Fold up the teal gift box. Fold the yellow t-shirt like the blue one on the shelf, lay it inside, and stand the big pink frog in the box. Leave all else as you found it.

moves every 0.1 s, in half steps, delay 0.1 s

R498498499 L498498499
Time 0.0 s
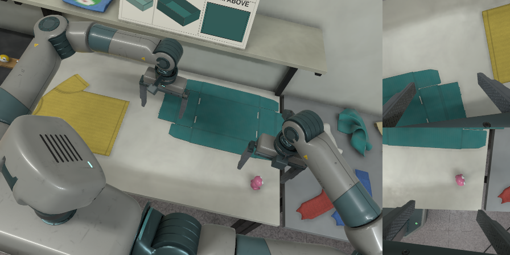C557 R582693331500600500596500471128e619645258 L503706392500600500404500529128e420651411

L500500500498498499500
L503502500498494499500
L510508501495486496500
L519514503492476493500
L526520504489468491500
L530524505488462489500
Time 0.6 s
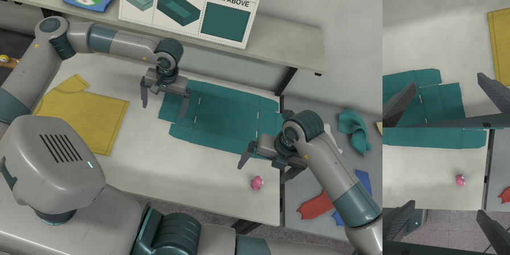C557 R582693331500600500596500471128e619645258 L504707393502600498402502522128e421652411

L534526506488460489500
L534526506488458489500
L534526506486458488500
L533524508486458488500
L533524508486460488500
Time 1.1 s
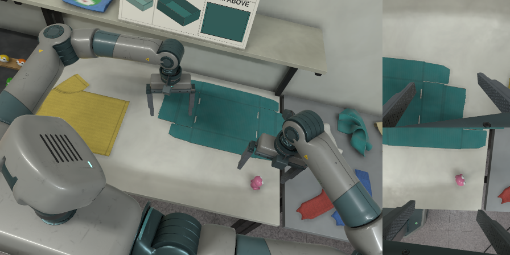C557 R582693331500600499596500471128e619645258 L512713394511599490401510492128e421659411

L533524508486460488500
L533524508489460488500
L533526508489460488500
L535524509488460489500
L535526509486458488500
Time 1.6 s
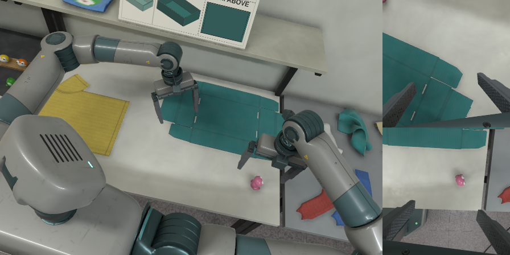C557 R582693331500600499596500471128e619645257 L519718396522596486409515461128e420666411

L535524509486458488500
L533526508486458488500
L532524509486460488500
L532524509486460488500
L532524512489460488500
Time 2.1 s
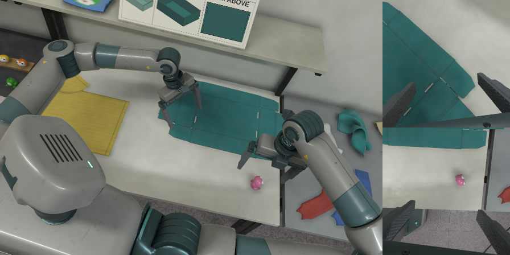C557 R582693331500600500596500471128e619645257 L527724398534593485427516434128e420674411

L535526515488460489500
L540528519486460488500
L546528524486460488500
L553528533485462490500
L564526548485464490500
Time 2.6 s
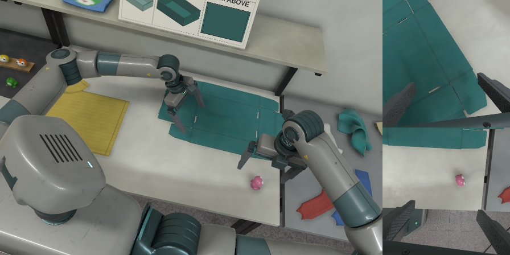C557 R582693331500600500596500471128e619645257 L536730402546588488451514414128e420682410

L573528559484470491500
L577526567485474492500
L574526564487478494500
L567524561490480494500
L554524547491484495500
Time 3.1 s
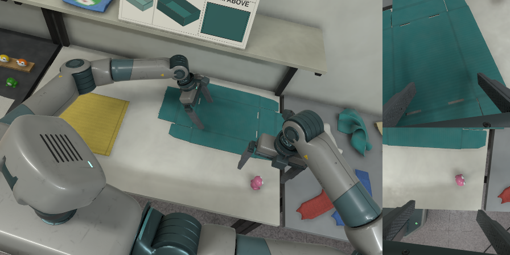C557 R582693331500600499596500471128e619645258 L551737414553584488472504404128e432687405

L539520537494488495500
L523518523497492497500
L509518511
L500516503
hold
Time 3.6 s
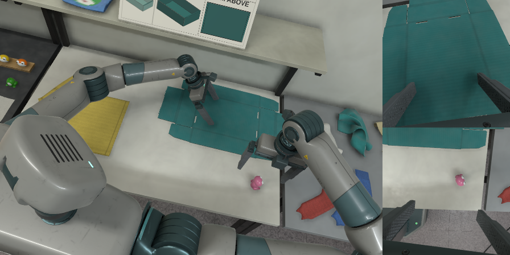C557 R582693331500600499596500471128e619645258 L560742422556582488480500402128e441689401

hold
hold
L498496499
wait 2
L497494497
hold
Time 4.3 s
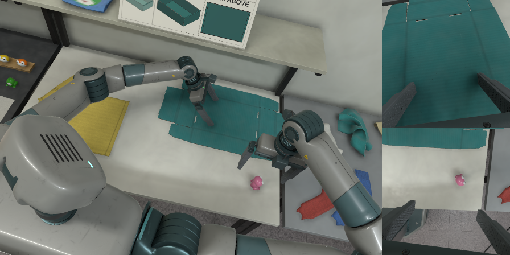C557 R582693331500600499596500471128e619645258 L560743422556582489480500402128e441690401

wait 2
L497500497
L497504497
L497508497
L497510500
L497508500
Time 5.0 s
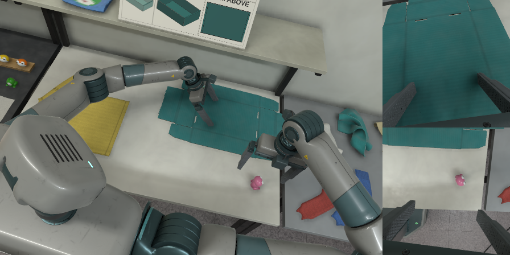C557 R582693331500600499596500471128e619645258 L559744422556582489480500402128e441690401

L498510499
hold
R497498500
hold
hold
L492510493500498500500
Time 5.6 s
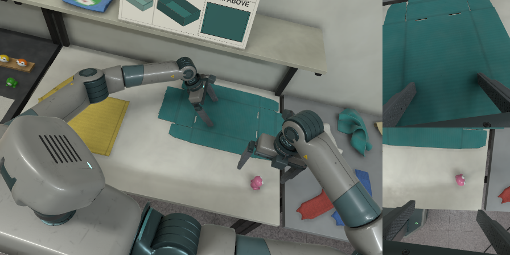C557 R582693331500600500596500471128e619645258 L559744422556582489480500402128e441690401

L486510485500494500500
L477510472500492500500
L468510461502488501500
L464510456500488503500
L464510456500488503500
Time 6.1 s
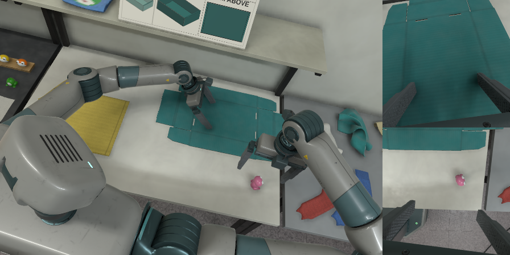C557 R582693331500600500596500471128e619645258 L556744418558581492485500401127e436692403

L466510457500488503500
L464510456500488503500
L464510456500490503500
L464510456500490503500
L464510456500490503500
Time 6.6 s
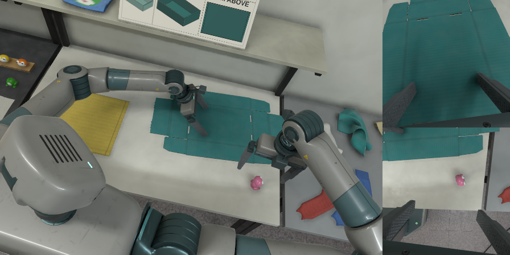C557 R582693331500600500596500471128e619645258 L550744409558581497495500400127e426694405

L464510456500488503500
L464510456500488503500
L466510454500490503500
L469510460500492503500
L475510468500494503500
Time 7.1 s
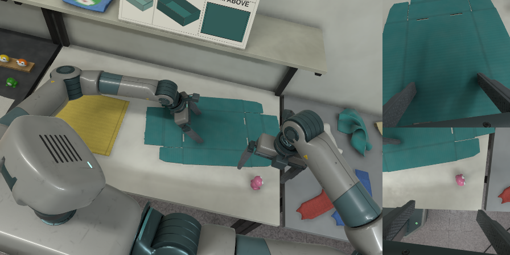C557 R582693331500600500596500471128e619645258 L543744401558581503504500400127e420696406

L483510480500496503500
L489510488
hold
hold
R495502503500504500500 L492510491500500503500
R491508508500510500500 L489510488500498503500
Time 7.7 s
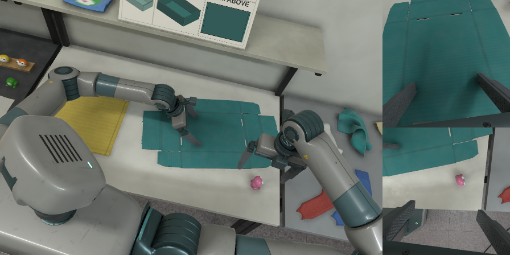C557 R582693331500600499596500471128e619645258 L541744398558581504507500400127e418697406

R486518519500520500500e503496521 L483510480500496503500
R479526530500530500500 L480510477500494503500
R476532537502538501500 L478510473500492503500
R474536541503542500500 L477510472500492503500
R474538541503542500500 L475510471500492503500
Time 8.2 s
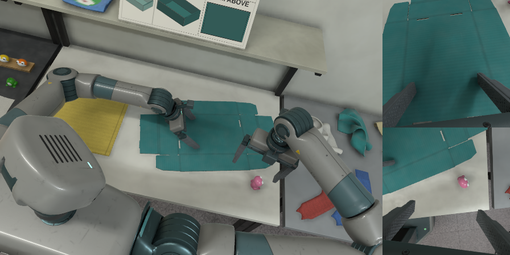C557 R578698337499600500589500454128e619643262 L538744394558581507511500401127e416698406

R476540540502542501500 L477510469500494503500
R476538540502544501500 L477510469500494503500
R477538538502544501500e500496545 L477510469500494503500
R479538540503544500500e500498545 L477510469500492503500
R480540538504544501500e497500546 L477510469500492503500
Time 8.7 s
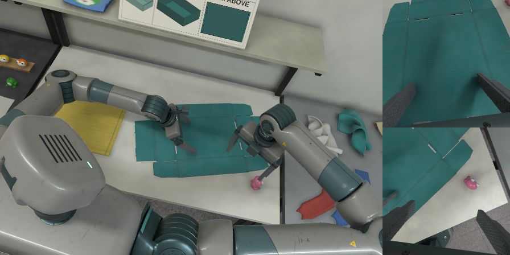C557 R574707345500600500569500428128e618639272 L534744389558581510516500401127e415701405

R481540537504544501500e497494540 L477510469500492503500
R481540534502542501500 L477510472500492503500
R481546531502540501500 L477510469499494504500
R479552527502536501500e500520543 L475510471499494504500
R480558520503528500500 L477510469499494504500
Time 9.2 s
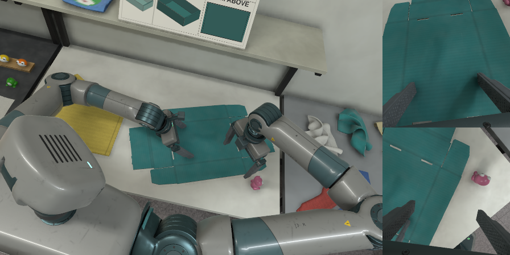C557 R570717353499600501543501410128e618638282 L530744383557581513523500403127e414703404

R481560513502520501500 L477510469500492503500
R481560507 L477510469500492503500e502510494
R480560501 L477510469499492502500e502510494
R482560500 L477510469500492503500
R482558500 L478510470500492503500
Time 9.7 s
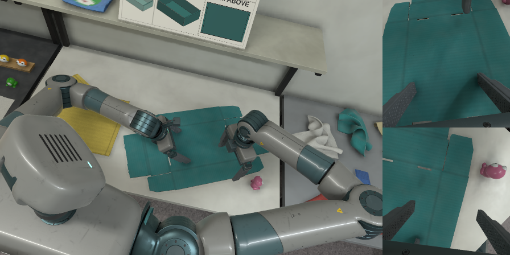C557 R566730356499600502532502405128e618643289 L526744378556581517528500404127e414705403

R484548500 L481510473499494504500
R487534499 L484510478
R493518499
hold
hold
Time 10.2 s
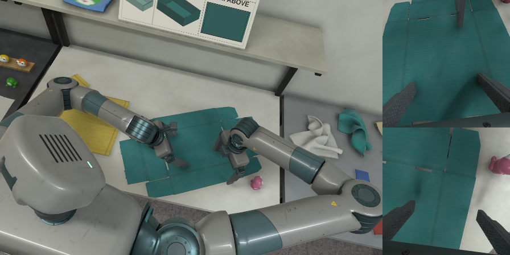C557 R564739356499600502532502405128e618646293 L524744374555581519532500405127e415707402

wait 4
R496496499
hold
hold
hold
R497502500 L494508495
R494508500501502498500 L495506496
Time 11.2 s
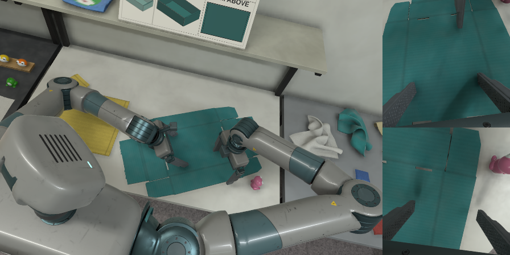C557 R564739356499600502532502405128e618646293 L524744374555581519532500405127e415707402

R490516502500504500500 L494502498500504503500
R489520504500506500500 L496500499
R489520504e498518517 L496496502499506502500
R492514503e499522513
R494508500500502500500 L499494502500504500500
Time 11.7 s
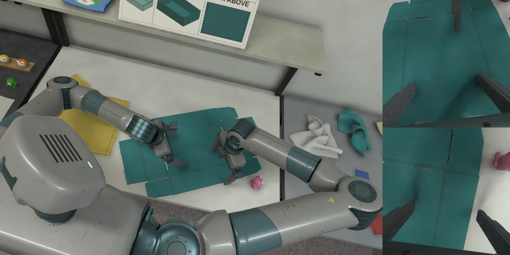C557 R562742356499600502530502405128e617648296 L523744374555582518530500405128e414706403

hold
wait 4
L497500500
hold
hold
R497502500 L498502499500500500460
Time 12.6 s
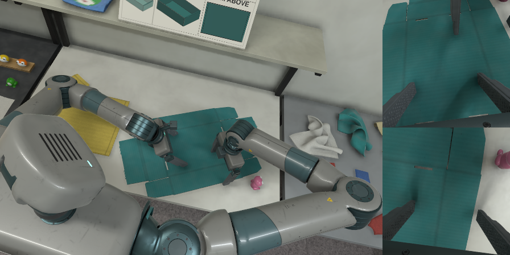C557 R562743357499600502529502404128e618650296 L523744374555582516529500404128e413705403

R497504500 L498502499500500500460
R498506499 L498504499500500500460
R498506499 L497504497500500500472
R498508499 L497506497
R498508499 L498510499
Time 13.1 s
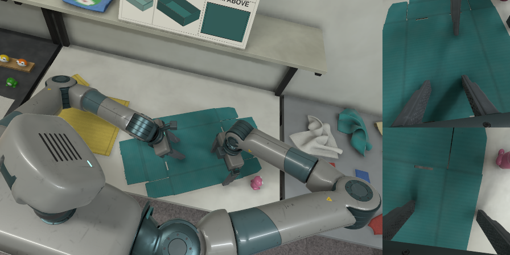C557 R562744357499600502529502404128e617650296 L523744374555582517529500404060e413706403

R497508500
R497506500 L498512499
hold
R498500499
hold
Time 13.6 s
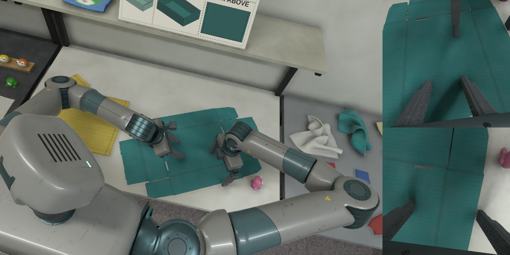C557 R562746357499600502529502404128e617651297 L523744374556581517529500404060e413706403

hold
R498500499
hold
R499502502
R497502503
hold
R496502505
R496502507
hold
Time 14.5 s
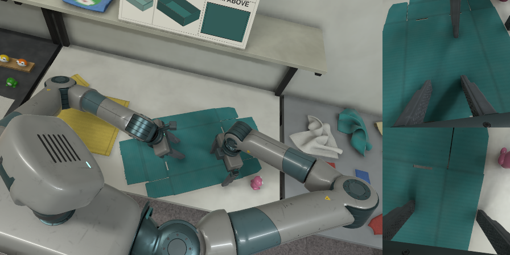C557 R562746357499600502529502404128e617651298 L523744374556581517529500404060e413706403

R496502507
hold
R496502505
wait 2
R496496505
R496490505
R496482505
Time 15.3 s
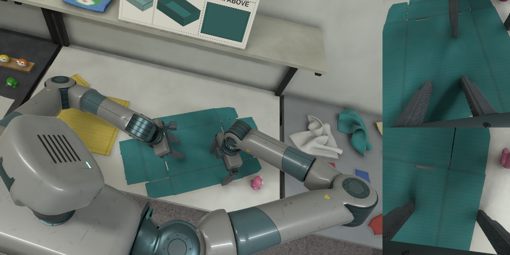C557 R561746357499600502529502404128e617651299 L523744374556581517529500404060e413706403

R496476505
R495472506
R495472509
R494470510
R496474507
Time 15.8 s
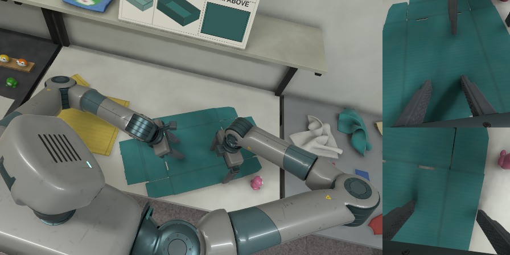C557 R561742359499600502529502404128e617649298 L523744374556581517529500404060e413706403

R496476507
R496478507
R495478509
R496482510
R498488506
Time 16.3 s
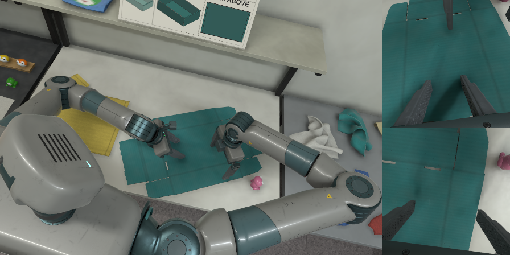C557 R560737360499600502529502404128e617647299 L523744374556581517529500404060e413706403

R497494503
hold
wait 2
R500506494 L497514497
R501514490 L497516497
R502524483
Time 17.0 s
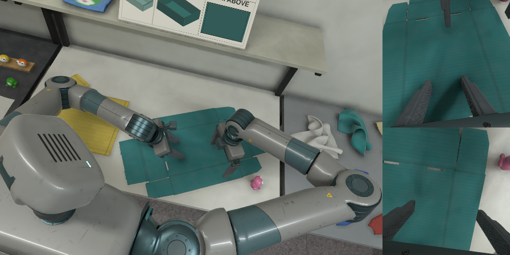C557 R560736361499600502529502404128e616647299 L523744374556581517529500404060e413706403

R503528481e504510490
R503528481
R502526483
R501518490
R500514494
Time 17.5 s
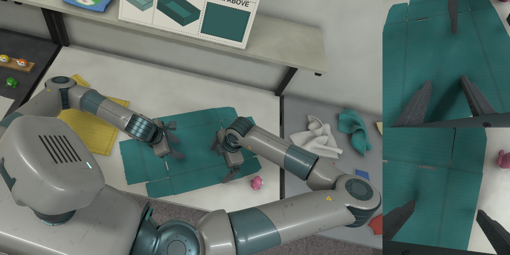C557 R561742358499600502529502404128e617649297 L523744374556581517529500404060e413707403

R500510497
R498510499
R498510499
R499510502
R499508502
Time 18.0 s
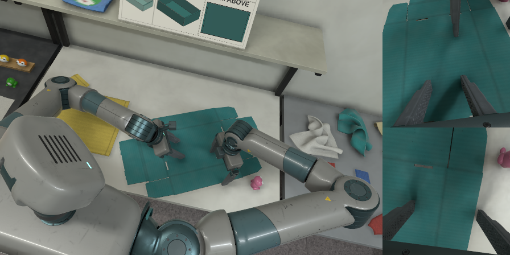C557 R561745357499600502529502404128e617651297 L523744374556581517529500404060e413707403

R499506502
R497504503
hold
R496500505
R495500506
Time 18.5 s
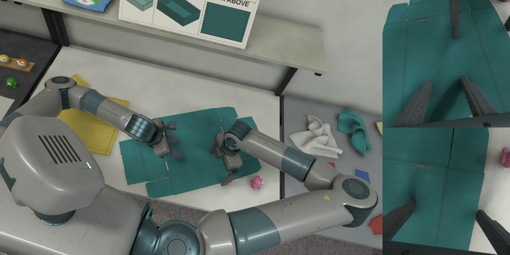C557 R561746357499600502529502404128e617651298 L523744374556581517529500404060e413707403

R496500507
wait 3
R496498505
hold
R496496505
hold
R498494506
hold
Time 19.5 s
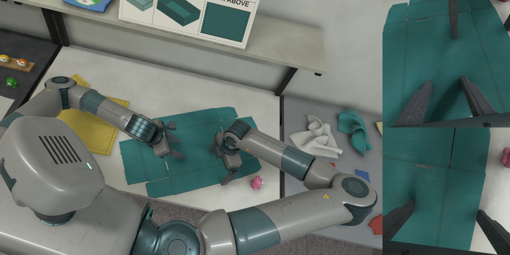C557 R561746358499600501529501404128e617651299 L523744374556581517529500404060e413707403

R496492507503500500500
hold
R496492505
hold
R496492505
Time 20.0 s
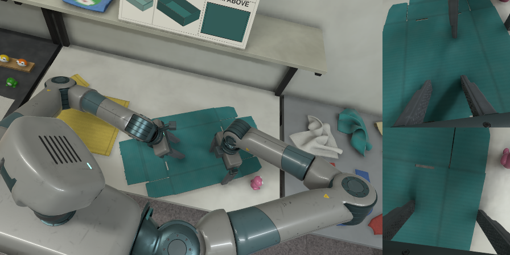C557 R561745358500600502529502404128e617651299 L523744374556581517529500404060e413707403

hold
R496492505
hold
hold
hold
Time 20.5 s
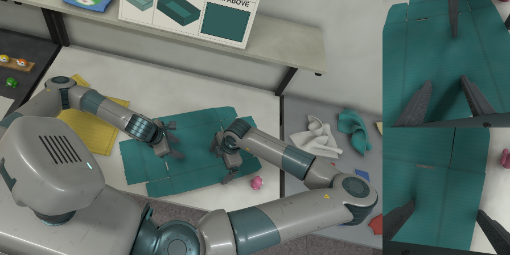C557 R561745358500600502529502404128e617651299 L523744374556581517529500404060e413707403

R496494505
R496492505
R496486505
R495482506
R496480507
R495480509
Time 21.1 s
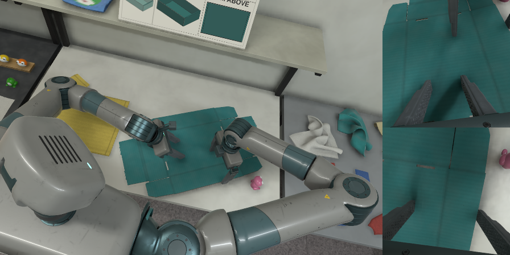C557 R561744358500600502529502404128e617650299 L523744374556581517529500404060e413707403

R495480509
R495480506
R497482503
R499482504
R498484506e496486507
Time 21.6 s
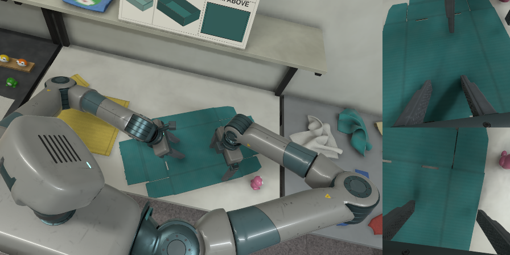C557 R560740360499600503529503404128e617649299 L523744374556581517530500404060e413707403

R496484507
R496484507
R496484507
R495484509
R495484509
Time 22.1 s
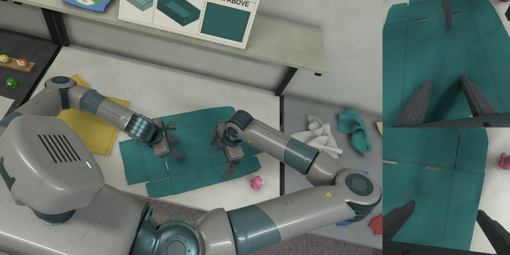C557 R560737361499600503529503404128e616646300 L523744374556581517530500404060e413707403

R495484509
R496486510
R495486512
R495488512
R494488510
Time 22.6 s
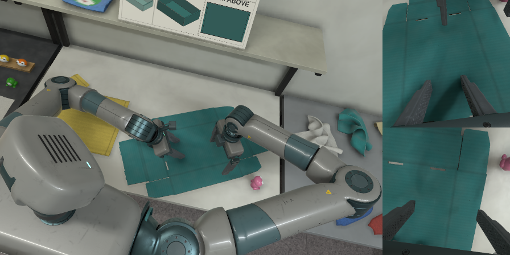C557 R559734363499600502529502404128e615645302 L523744374556581517530500404060e413707403

R494488510
R495490509
R496492507
hold
R499498502
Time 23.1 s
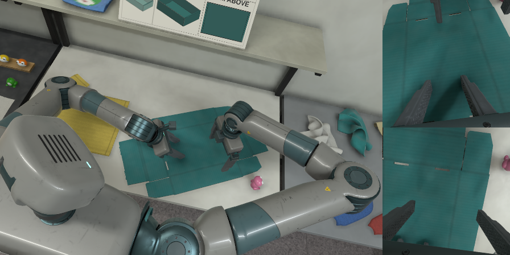C557 R558732366499600502529502404128e615644303 L523744374556581517530500404060e413707403

hold
hold
hold
R501504493500500500460
R503508484500500500460
R507518471498498499473
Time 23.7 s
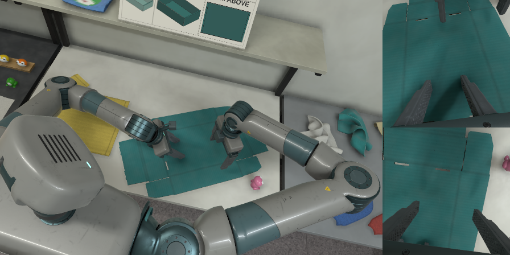C557 R558732365499600502529503404096e615644303 L523744374556581517530500404060e413707403

R509526463
R511532454
R511534451
R510532453
R510532458497500500500
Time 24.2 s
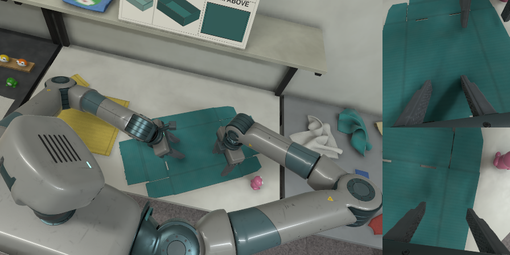C557 R561738357500600502530502405084e617648297 L523744374556581517530500404060e413707403

R505528470e505510486
R503526484
R501522493
R500520497
R498516499
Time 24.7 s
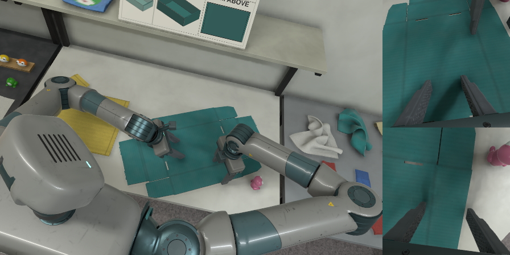C557 R562744352500600501530501405084e618651293 L523744374556581517530500404060e413706403

R498512499
R498510499
R500508500
R500510500
R500512500
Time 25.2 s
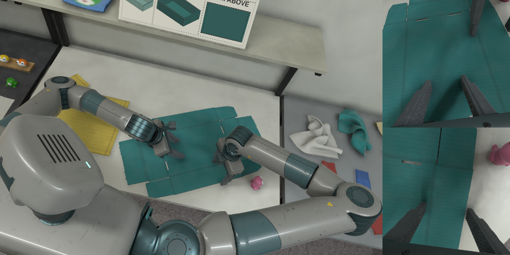C557 R562746352499600501530501405084e618652293 L523744374556581517530500404060e413706403

hold
R500512500
hold
hold
R500512500497500497494
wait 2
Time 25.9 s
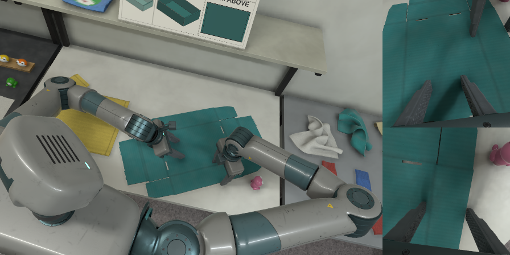C557 R562746352499600502530502405083e618652293 L523744374556581518530500404060e413707403

R500500500500500500494 L502500501500500500500
hold
hold
R497500500498500499494
hold
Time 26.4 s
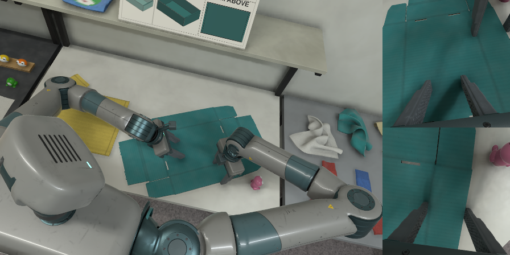C557 R562746352499600503530503405075e619652292 L523744375556581517530500404060e413707403

R496500502500500500496
hold
R497502500 L498502499
R497504500498500499500 L498506499
R497506500 L498508499
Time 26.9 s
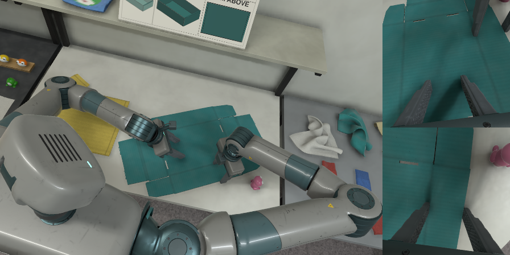C557 R562746352499600503530503405069e619652292 L523744375556581517529500404060e413706403

R497508500496500499500 L498510499
R497510500
R497512500496498499500
R497512500494498498500
R497512500493498499500
